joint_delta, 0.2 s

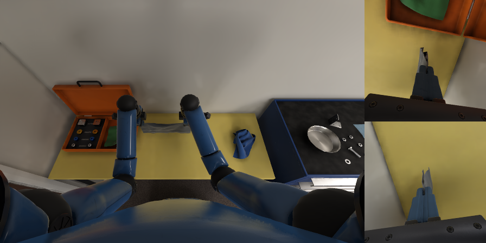R joints -24 18 96 -5 -104 -68, 542 -30 186, 20 0 -98, -98 -1 -20, 3. L joints 1 12 105 0 -106 -91, 540 224 186, 20 0 -98, 98 0 20, 2. Torso joints 774. Base. Head 0 57. Camera 105 0 886, 54 0 -84, 0 -100 0

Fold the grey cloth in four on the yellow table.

R501502496501501500503 L500501496500501499498
